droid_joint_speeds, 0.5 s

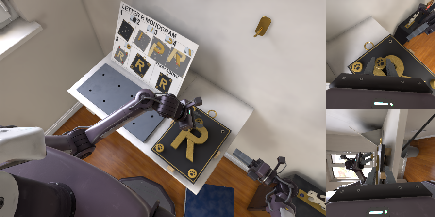R joints 27 59 -83 53 50 78 -16, 440 -339 33, 32 94 -8, 12 -13 -99, 26. L joints 21 -2 -34 89 -52 -59 -149, 489 -151 81, 31 -54 -78, -87 -49 0, 32. Torso joints 743. Base. Camera 124 -172 906, 39 20 -90, 41 -91 -2

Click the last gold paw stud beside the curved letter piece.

[-0.13, -0.23, 0.33, -0.22, -0.24, 0.32, 0.11, 0.77, 0.56, -0.16, -0.28, -0.73, -0.19, 0.53, -0.07, 0.80, -0.001, 0.000, 0.000, 0.000]
